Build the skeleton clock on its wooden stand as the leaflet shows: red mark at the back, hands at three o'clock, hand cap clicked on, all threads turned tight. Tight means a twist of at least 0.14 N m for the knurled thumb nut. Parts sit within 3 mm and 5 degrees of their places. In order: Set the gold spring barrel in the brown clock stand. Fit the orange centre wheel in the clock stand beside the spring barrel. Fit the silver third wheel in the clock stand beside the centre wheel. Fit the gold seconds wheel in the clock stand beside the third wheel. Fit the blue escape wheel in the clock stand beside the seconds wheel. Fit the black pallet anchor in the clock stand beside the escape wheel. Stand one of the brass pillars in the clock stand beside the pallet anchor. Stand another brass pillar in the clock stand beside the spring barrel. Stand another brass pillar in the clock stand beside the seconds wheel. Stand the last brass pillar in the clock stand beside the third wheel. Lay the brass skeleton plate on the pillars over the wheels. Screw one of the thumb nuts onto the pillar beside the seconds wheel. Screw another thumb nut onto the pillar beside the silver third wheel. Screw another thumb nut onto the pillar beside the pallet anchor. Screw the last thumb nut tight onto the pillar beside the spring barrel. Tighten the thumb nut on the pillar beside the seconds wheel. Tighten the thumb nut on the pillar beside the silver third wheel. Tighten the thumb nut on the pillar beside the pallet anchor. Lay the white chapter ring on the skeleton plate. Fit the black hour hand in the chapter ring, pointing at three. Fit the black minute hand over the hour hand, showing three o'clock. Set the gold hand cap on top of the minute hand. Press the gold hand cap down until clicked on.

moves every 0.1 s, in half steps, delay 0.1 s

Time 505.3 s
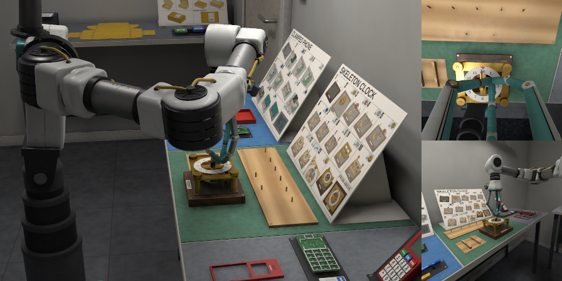C523 R511644572500600500472500404004t500491699i507505699m493504699e498585486

R484444516500412500500t500466500i531518500m469518500
R487452513500424500500t500482499e504480508
R488458511500434500500e502482504
R489462509500438500500e502482504
R489464509500442500500t500501500i500499500e502484504
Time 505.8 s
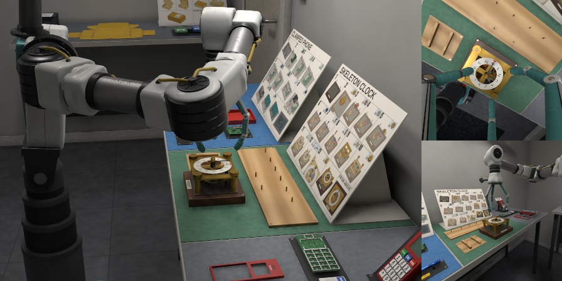C523 R509635574500600500526500403085t500451700i542525700m458525699e500581489

R489464509500442500500m500499500e499470502
R489462509500442500500e497464501
R486460510500440500500
R488460511500438500500
R490470508500452500500
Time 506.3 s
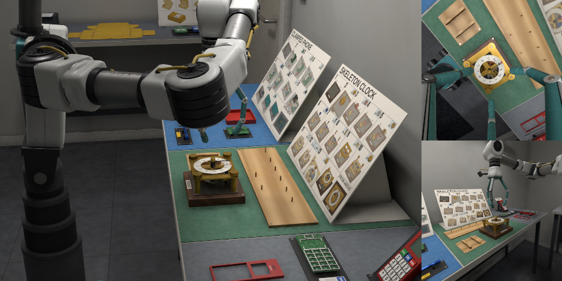C523 R507628576500600500561500421084t500452700i542524700m458524699e500576491

hold
hold
R496496502
hold
hold
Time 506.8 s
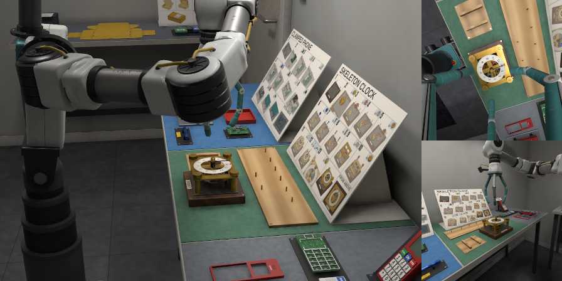C523 R507625577500600500574500433084t500452700i542524700m458524699e500575491

R505522496500542500500t500503500i498499500m503499500
R510544492500580500500t500505500i496498500m504498500
R515556488500598500500t500505500i496498500m504498500
R515554488500596500500t500505500i496498500m504497500
R511544491500582500500t500505500i495497500m504497500e487512479
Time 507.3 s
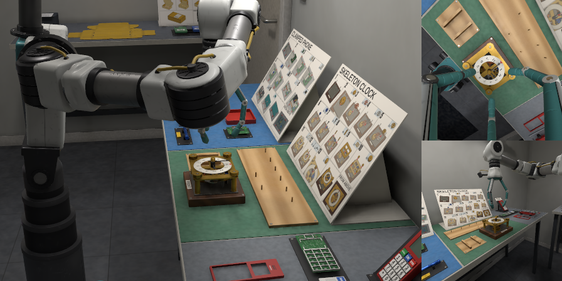C523 R509632575500600500539500408074t500457700i538522700m462522699e499578489

R510538492500572500500t500505500m504497500
R509534494498566499500t500505500i495497500m504498500
R508534496498564499500t500505500i495497500m505498500
R508534496498562499500t500505500i495497500m505498500
R506536494501562498500t500506500i495497500m504498500
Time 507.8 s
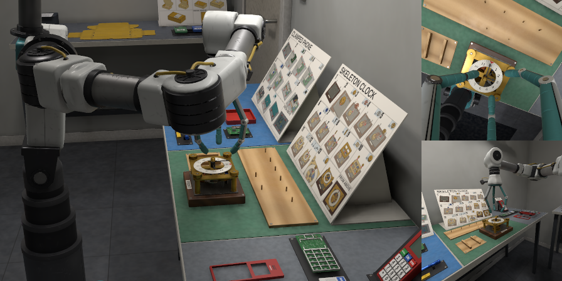C523 R511640573500600499494499400058t500465700i531518700m469518700e498580487

R506538494501560498500t500506500i495497500m504497500
R505538496501556498500t500506500i495497500m504497500
R504528498500540500500t500506500i495497500m504497500
Rt500506500i495497500m505498500
R500506500500510500500t500506500i495497500m505498500
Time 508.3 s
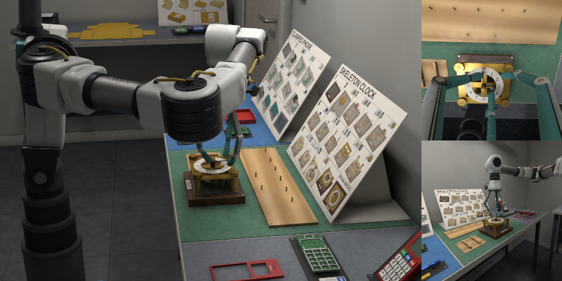C523 R512646572500600500462500407041t500475700i523513700m475514700e498583486

Rt500506500i495497500m505498500
Rt500506500i495497500m504497500
R496498502t500506500i495497500m504497500
Rt500506500i495497500m504497500
Rt500506500i495497500m504497500
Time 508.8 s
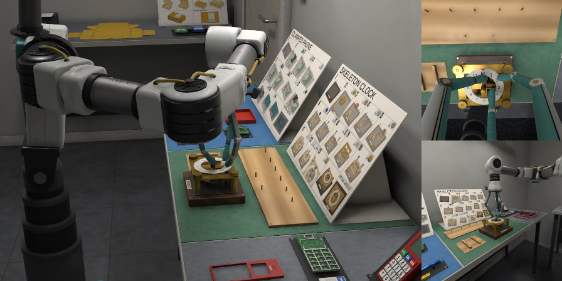C523 R512647572500600500461500408023t500485700i515509700m482510700e497583486

Rt500506500i495497500m504498500
Rt500499500i498499500m505498500
Rm504498500
Rt500497500
hold
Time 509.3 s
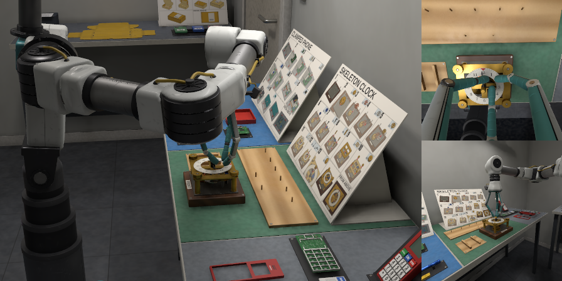C523 R512647572500600500461500408014t500486700i512507700m489507699e497583486

hold
Rt500506500i495497500m504497500
hold
Rt500506500i495497500m504498500
Rt500506500i494497500m505498500
Rm504498500
Ri496498499m504497500
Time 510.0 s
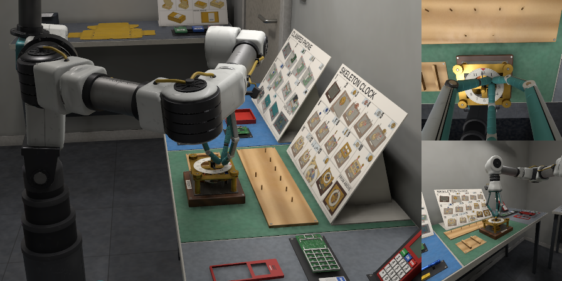C523 R512647572500600500461500408000t500494700i506504701m494504700e497583486

Rt500506498i493495497m506496498
Rt500507497i492495496m507496497
hold
Ri492495497
hold
R499500502
R499504502
R499510502
R497512501
R497512501
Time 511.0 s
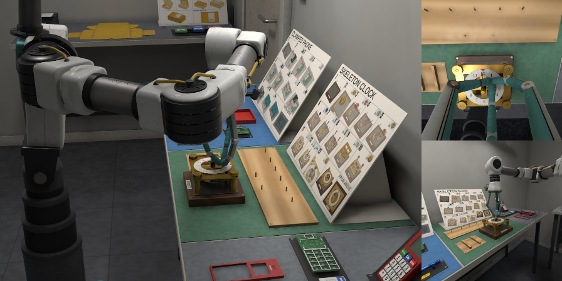C523 R512648572500600500461500408000t500496700i505504701m495504700e497584486

R494508498
R491506499i493495497
R489502498t500505498
R489500498
Ri493496497
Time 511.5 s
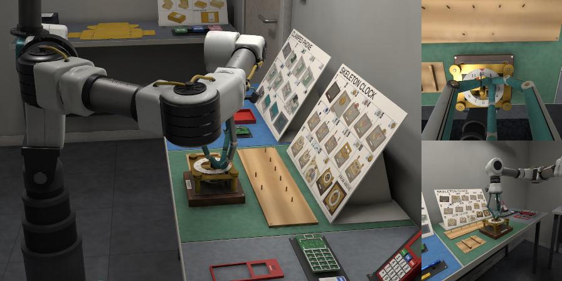C523 R511649572500600500461500408000t500495700i505503700m495503700e497584485

R493500500
hold
hold
hold
hold
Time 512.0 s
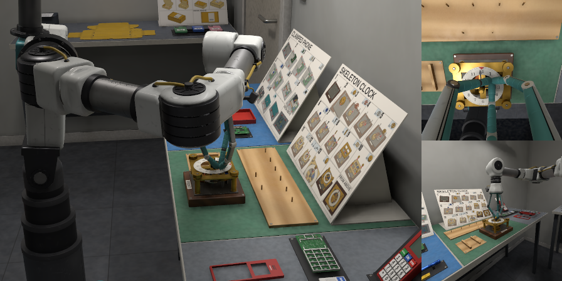C523 R511649572500600500461500408000t500495700i505503700m495503700e497584485

R497498501t500505498
Ri493497497
R501494503
R503486502
R503478502
R503474502
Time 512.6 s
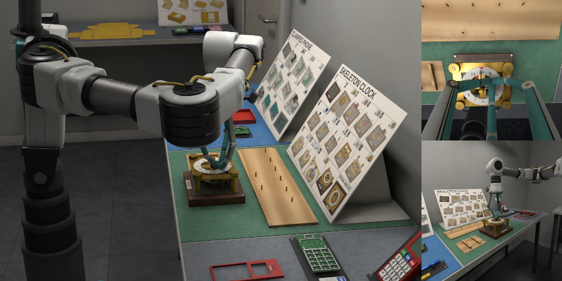C523 R511649572500600500461500408000t500495700i505504700m495503700e497584485

R501478503
hold
Ri494497497
hold
hold
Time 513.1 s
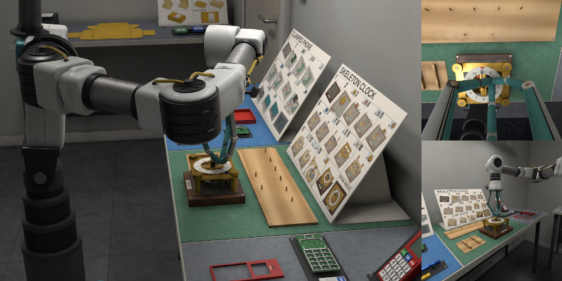C523 R512646572500600500461500408000t500495700i505504700m495503700e497583485

R491474506500460500500t500504498i494497498m505497498
R487452513500422500500t500492500i504503500m495503500e504480508
R483440515500404500500t500470501i524514501m477513501e504472508
R483444515500408500500t500464501i536521500m465520500
R487452513500422500500t500466499i532518499m469518499
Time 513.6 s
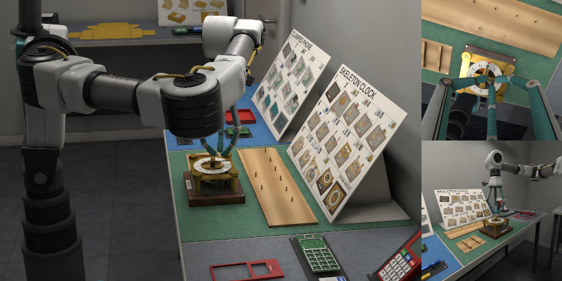C523 R510639573500600500501500400048t500468701i525516701m475515701e498579487

R488458511500432500500
R489462509498438499500t500492499
R489464509500440500500i501500500m499500500
R489464509500442500500
R489464509500442500500
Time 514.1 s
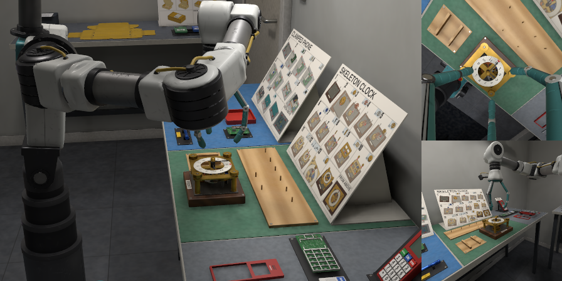C523 R508631575500600500543500410086t500451699i542525699m458524699e499577489

R488460511500438500500t500501500i500499500
R488460511498436499500
R492468509498450499500
hold
Ri499500500
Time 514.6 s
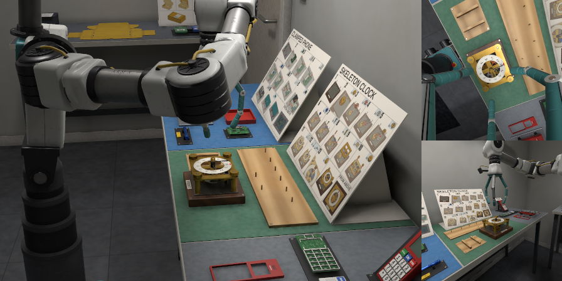C523 R507625576501600500572499431085t500451699i543524699m458524699e501575492

hold
R496496502
hold
hold
hold
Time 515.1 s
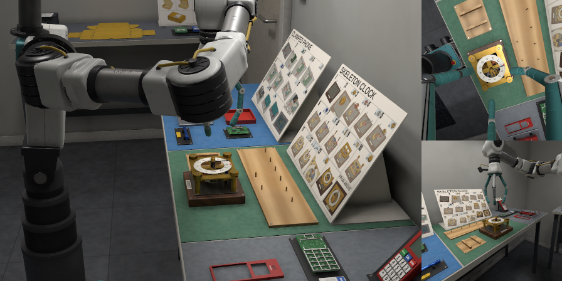C523 R507625577501600500574499432084t500451699i542525699m458524699e501575492

hold
hold
hold
hold
hold
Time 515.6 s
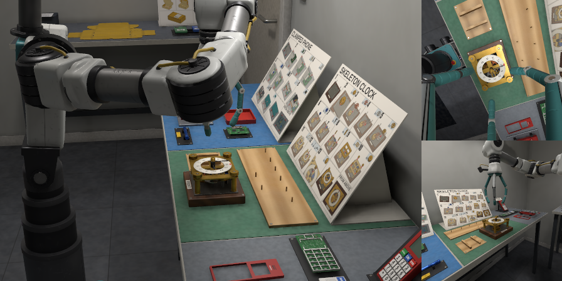C523 R507625577501600500573499432084t500451699i542525699m458524699e501575492

done
